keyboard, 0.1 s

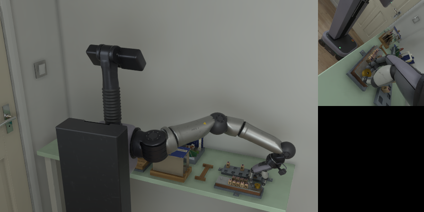R 406 874 1313, 0 100 0, -92 0 39, 19, tips 12 23 105, 20 55 106, 5 55 106, -8 34 49. Base. Camera 917, 0 36 93, 100 1 0

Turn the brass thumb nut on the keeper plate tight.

> e12 x15
